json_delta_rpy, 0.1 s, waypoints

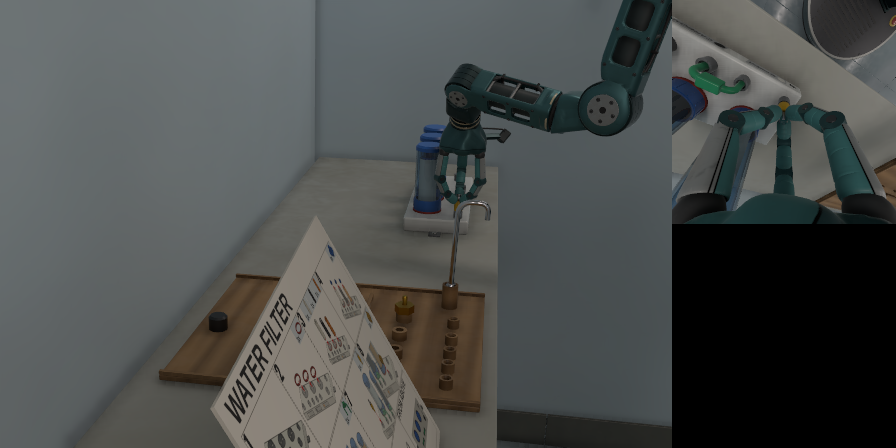R 426 -116 75, 2 1 -100, -24 97 1, 6, tips 0 -12 151, 10 6 151, -10 6 151. Base. Camera -17 1489 554, 38 -87 -31, -91 -41 1

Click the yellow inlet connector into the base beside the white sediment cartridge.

{"arm": {"position": {"x": -0.3, "y": 0.2, "z": -2.7}, "rotation": {"roll": 0.0, "pitch": 0.9, "yaw": 0.5}, "grip": 0.00, "thumb": {"thumb_x": 0.0, "thumb_y": 0.9, "thumb_z": -0.9}, "index": {"index_x": -2.1, "index_y": -1.0, "index_z": -1.0}, "middle": {"middle_x": 2.0, "middle_y": -1.0, "middle_z": -0.9}}}
